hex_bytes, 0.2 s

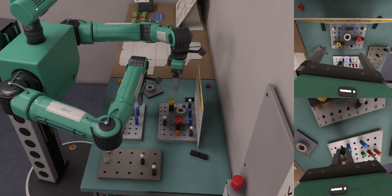R -59 934 1041, 0 100 -1, -15 -1 -99, 16. L 111 788 1012, 0 100 0, -24 0 -97, 110. Camera 1886, -2 66 75, 100 3 0

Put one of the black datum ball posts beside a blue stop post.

76A68C90D7F881873AFEF8007FC800800800800000
